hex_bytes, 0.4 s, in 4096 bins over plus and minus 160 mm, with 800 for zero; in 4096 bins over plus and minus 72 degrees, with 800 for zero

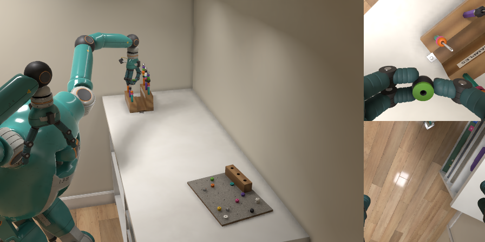R -386 606 1073, -1 100 0, 71 0 71, 126, tips 0 -75 146, 12 74 147, -12 74 147. L -257 792 2141, -1 100 3, 45 -2 89, 13, tips 0 16 129, 12 -14 130, -12 -14 130. Base. Camera 1772, 0 43 90, 100 0 0

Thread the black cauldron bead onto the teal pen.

8008008008008008000008008008008008008008008008009298777A58057FC7AEFFF800800800800800800800800800800800800
